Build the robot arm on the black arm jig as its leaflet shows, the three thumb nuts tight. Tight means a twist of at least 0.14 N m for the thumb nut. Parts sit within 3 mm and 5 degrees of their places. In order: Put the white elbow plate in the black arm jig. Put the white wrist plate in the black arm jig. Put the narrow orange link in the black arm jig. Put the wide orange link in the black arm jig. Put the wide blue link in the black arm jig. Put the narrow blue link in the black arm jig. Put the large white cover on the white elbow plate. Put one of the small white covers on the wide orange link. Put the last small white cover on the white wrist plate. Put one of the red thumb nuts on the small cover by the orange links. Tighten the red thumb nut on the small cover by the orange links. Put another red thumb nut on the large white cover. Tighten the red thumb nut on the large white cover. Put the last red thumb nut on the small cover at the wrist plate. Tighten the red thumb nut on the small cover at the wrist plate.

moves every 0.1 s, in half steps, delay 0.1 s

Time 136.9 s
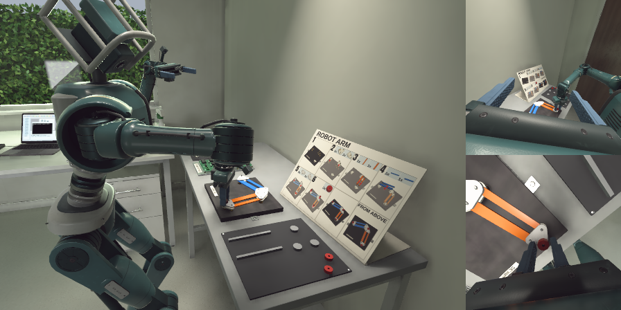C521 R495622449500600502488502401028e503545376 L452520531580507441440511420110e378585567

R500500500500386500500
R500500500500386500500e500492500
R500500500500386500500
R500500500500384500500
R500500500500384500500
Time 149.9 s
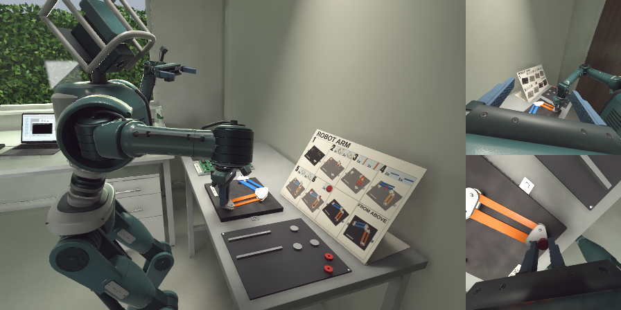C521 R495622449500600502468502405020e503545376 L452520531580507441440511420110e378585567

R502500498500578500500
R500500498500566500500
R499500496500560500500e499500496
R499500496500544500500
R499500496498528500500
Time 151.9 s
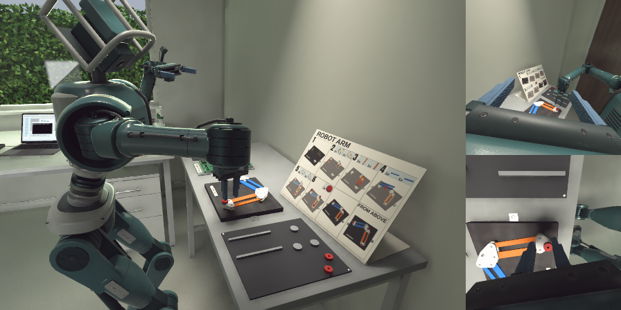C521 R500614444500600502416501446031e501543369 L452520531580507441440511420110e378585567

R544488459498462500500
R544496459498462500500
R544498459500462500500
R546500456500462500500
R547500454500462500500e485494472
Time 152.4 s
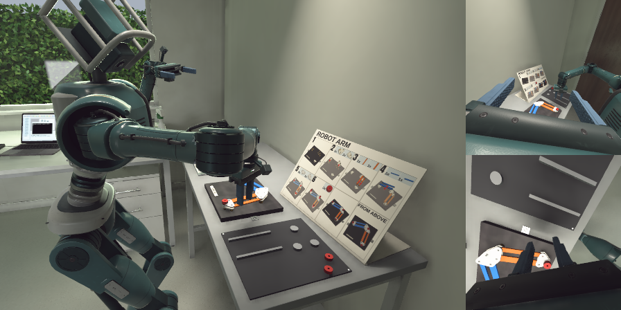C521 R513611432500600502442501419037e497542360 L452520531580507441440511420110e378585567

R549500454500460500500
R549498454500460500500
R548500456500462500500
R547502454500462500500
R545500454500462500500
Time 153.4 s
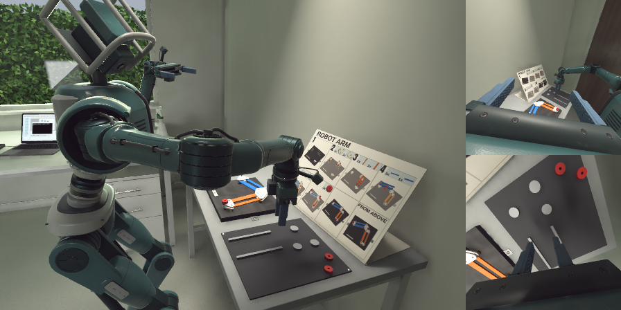C521 R539611408499600502508502400037e492543350 L452520531580507441440511420110e378585568

R550500456500460500500
R549500454500460500500
R546504456500462500500e503498506
R544506457500462500500
R544512459500462500500
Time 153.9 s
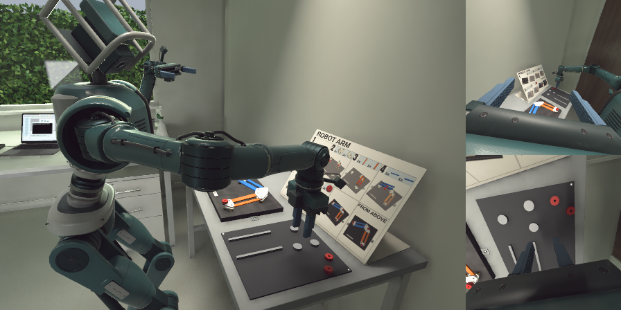C521 R552611397499600501542502409037e492544351 L452519531580507441440511420110e378585567

R542518461502460498500
R539526463502460498500
R537530464500462500500
R533534468500466500500
R528532475500472498500
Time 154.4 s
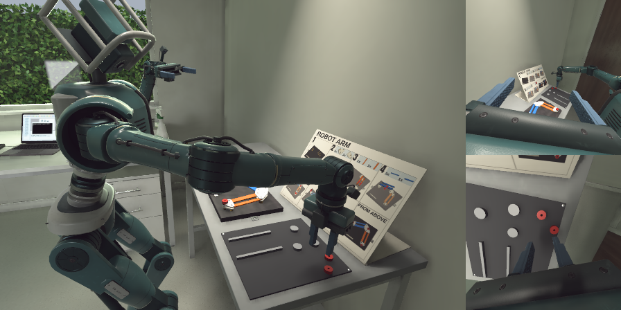C521 R562618386499600502571502429037e495548355 L452520531580507441440511420110e378585567

R519524481500478498500
R512516488500484500500
R507508495
hold
hold
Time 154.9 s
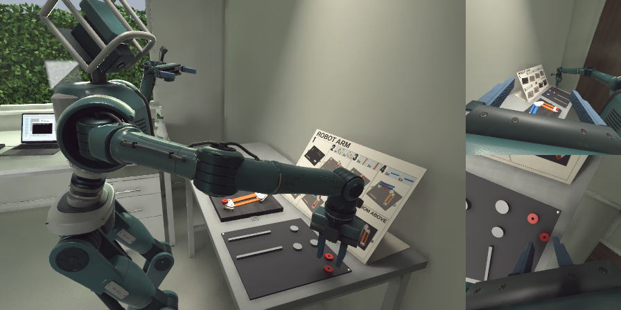C521 R566623383499600502580502440037e497551359 L452520531580507441440511420110e378585567

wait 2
R502512500500500498500
R504524499
R504530499500500498500
R502528502
R500526500
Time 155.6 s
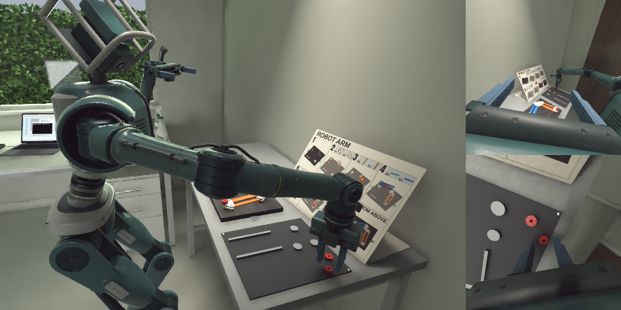C521 R567627383501600502580501440037e497553360 L452520531580507441440511420110e378585567

R500522500
hold
R500504500
hold
R500500500500498500463
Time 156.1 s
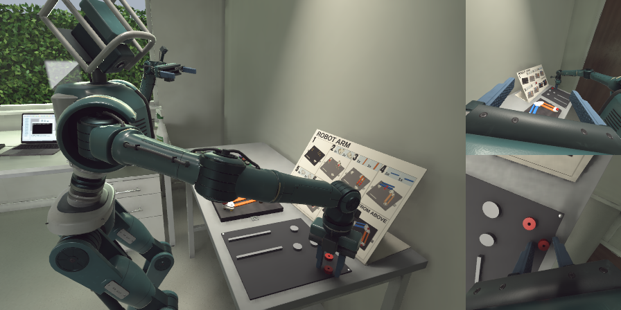C521 R567631383501600502580500440037e497556361 L452520531580507441440511420110e378585567

hold
hold
hold
hold
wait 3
R500482502
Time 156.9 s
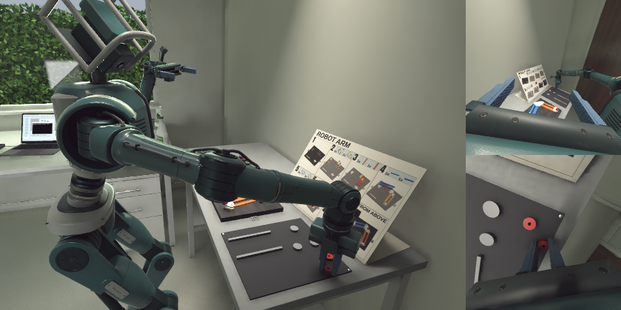C521 R567631383501600502581500441020e497556361 L452520531580507441440511420110e378585567

R499464504
R494452515500490500500
R490450526500476500500
R486450537500468500500
R483452547500464500500
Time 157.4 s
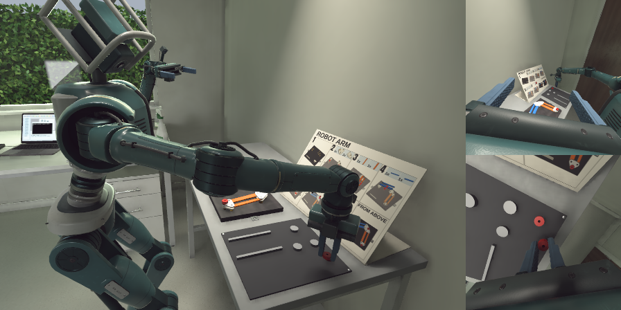C521 R566621387501600502587500450020e496551358 L452520531580507441440511420110e378585567

R480460554500460500500
R479470558500460500500
R477482560500462500500
R478490564500462500500
R476496567500460502500e507490521
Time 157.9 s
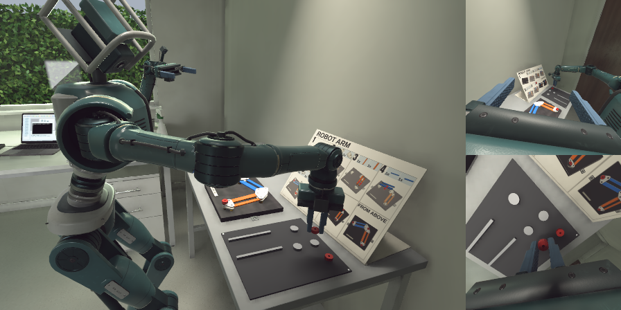C521 R560612401502600502599498483020e497547359 L452520531580507441440511420110e378585567

R475498569500460502500
R473500569500462500500
R473502569500462500500
R475500569500462500500
R475500571500460500500
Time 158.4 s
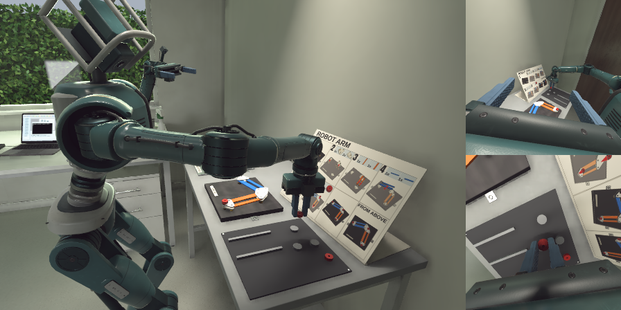C521 R554612418501600502599499515020e499545365 L452520531580507441440511420110e378585567

R473500571500460500500
R473500569500462500500
R475500569500462500500
R475500571500460500500
R475500571500460500500
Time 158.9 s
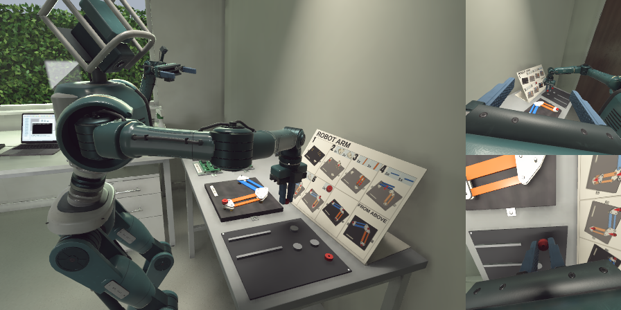C521 R546612436501600502587498549020e502546375 L452520531580507441440511420110e378585567

R473500569500462500500
R474502567500462500500
R474504567500460500500
R476506567500460500500e504500552
R476510567500462500500e500502551
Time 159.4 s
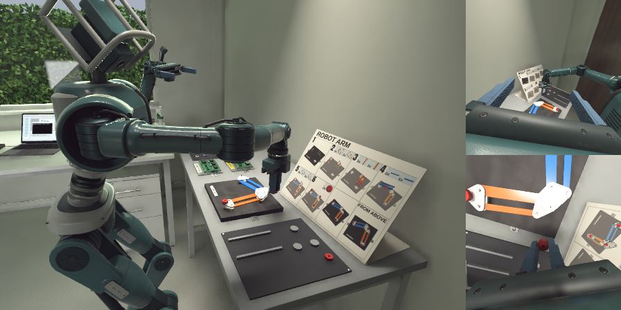C521 R539612454501600501564498577020e504547387 L452520531580507441440511420110e378585567

R477514560500466500500e500504551
R480516552500470500500
R486512539502478498500
R490510526502486498500
R494506513500492500500
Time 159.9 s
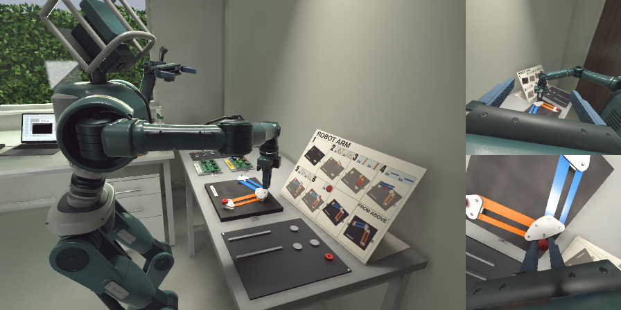C521 R534616469502600502538498592020e504548399 L452519531580507441440511420110e378585567

hold
hold
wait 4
R498504498500500502500
R495510497
R498512498500500502500
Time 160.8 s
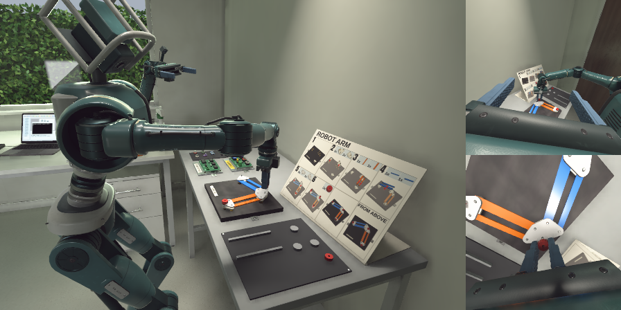C521 R533616470501600502536498593020e504549401 L452520531580507441440511420110e378585567

R500512498
R500510500
R500512500
R500512500
R498510500
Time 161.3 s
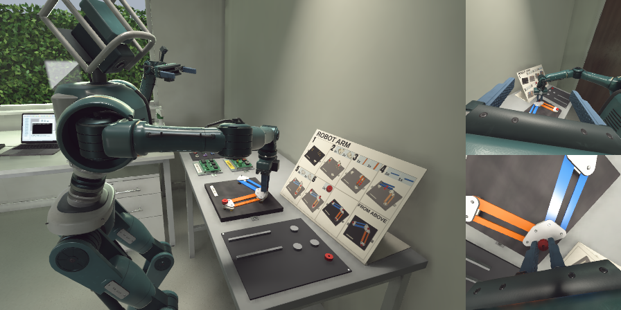C521 R533620470500600502536498593020e504550401 L452520531580507441440511420110e378585567

R500506500
hold
hold
R498502500500540500500
R498502500500582500500
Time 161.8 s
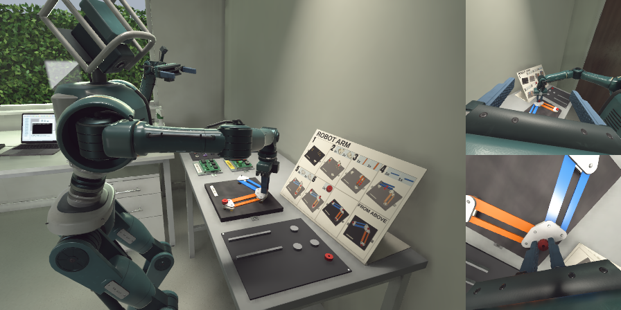C521 R533621470500600502536498593020e504551401 L452520531580507441440511420110e378585567

R498502500500606500500
R498502500500612500500
R498502498500614502500
R498502498500614502500
R498502498498616502500
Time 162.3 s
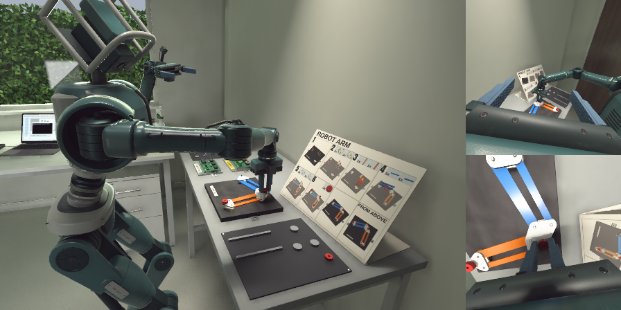C521 R533621470500600503595499531020e504551401 L452520531580507441440511420110e378585567

R498502498498616502500
R498500498498616502500
R496500499500616500500
R496500499500616500500e500488500
R496500499500616502500
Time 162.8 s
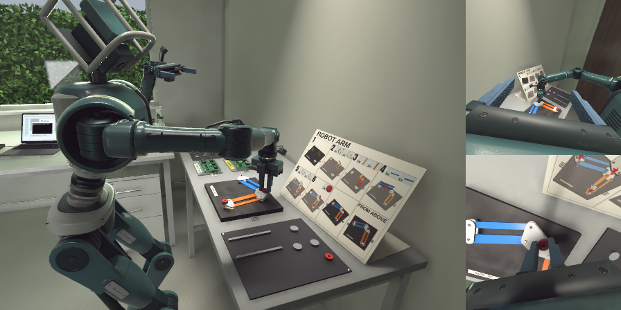C521 R533621470501600502575501434020e504551401 L452520531580507441440511420110e378585567

R496502501499616504500
R496502501499616504500
R496500501500616502500
R496500501500616500500
R496500501500616502500
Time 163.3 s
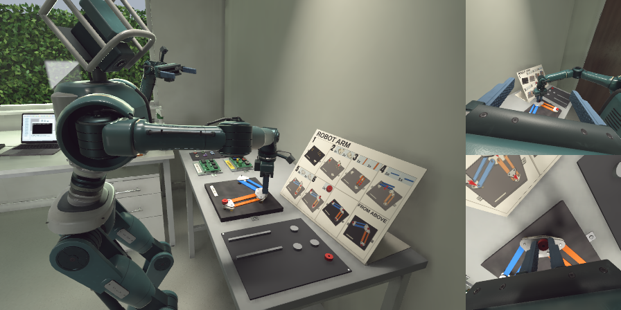C521 R533621470500600502480502402020e504549401 L452520531580507441440511420110e378585567

R496500501500618502500
R496500501500616502500
R496500501500614502500
R496500501500604502500e501492504
R496500503500588502500
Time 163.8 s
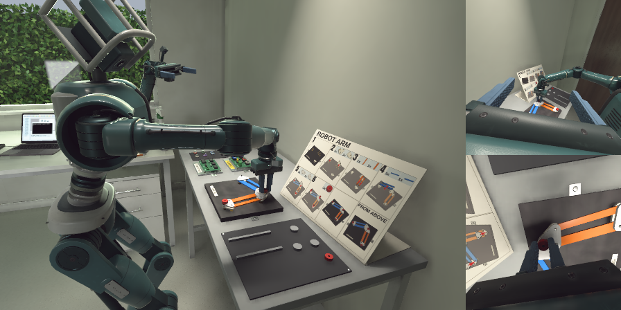C521 R533621470500600502409501459020e503549401 L452520531580507441440511420110e378585567

R496500503500554500500
R498500502502520500500
R498500500502504502500
hold
R498500502500500500514
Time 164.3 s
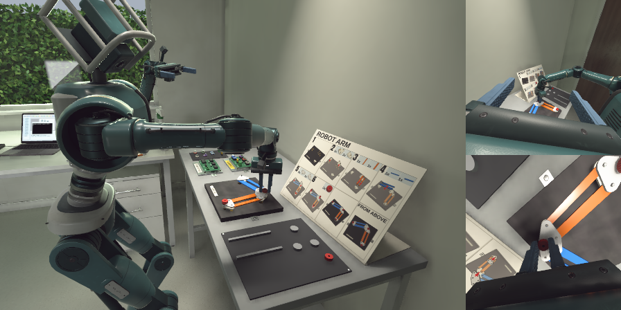C521 R533621470500600502400500510020e504548402 L452519531580507441440511420110e378585567

R498500502500500500508
hold
hold
R500500498500492500500
R500500500500456500500
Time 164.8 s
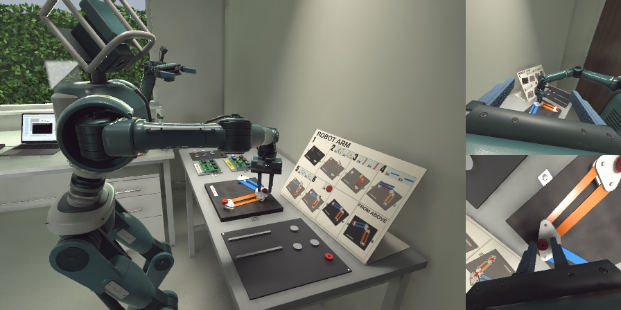C521 R532621470500600502400500510028e503548402 L452520531580507441440511420110e378585567

R500500500500414500500
R500500500500392500500
R500502500500386500500
R500502500500386500500
R500500500500386500500
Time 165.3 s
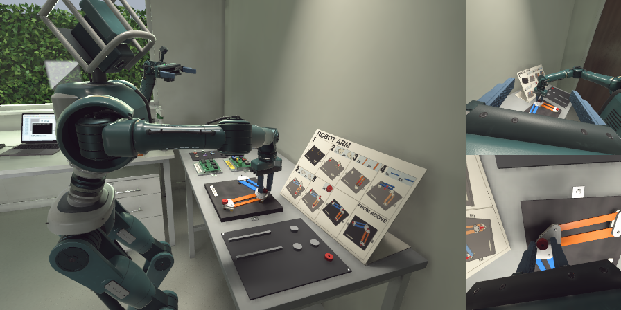C521 R532621470500600502419501442028e504549401 L452520531580507441440511420110e378585567

R500498500500386500500
R500500500500384500500
R500500500500384500500
R500500500500386500500
R500500500500386500500
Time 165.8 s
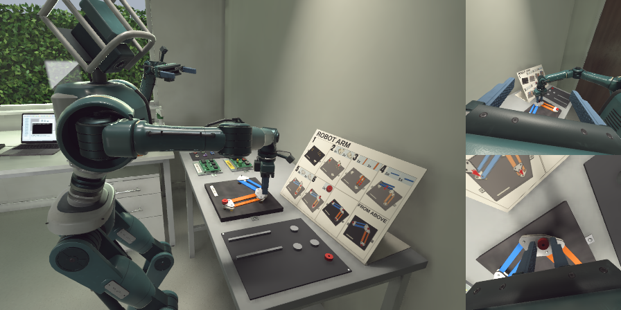C521 R532621470499600502510502401028e503550401 L452520531580507441440511420110e378585567

R500500500500386500500
R500500500500384500500
R500500500500384500500
R500500500502384500500
R500500500502386500500
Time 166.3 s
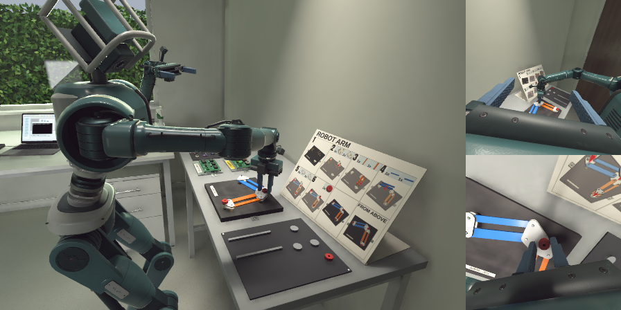C521 R532621470500600501591501458028e503551401 L452520531580507441440511420110e378585567

R500500500500384500500
R500500500500384500500e500496502
R500500500500384500500
R500500500500386500500
R500500500500386500500
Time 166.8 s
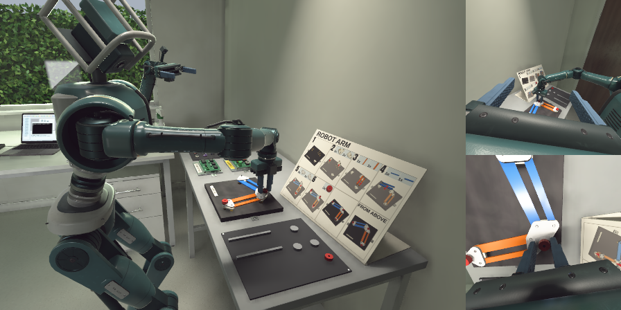C521 R532621470500600502582499558028e504551401 L452520531580507441440511420110e378585567

R500500500500386500500
R500500500500384500500
R500500500500384500500
R500500500500384500500
R500500500500386500500
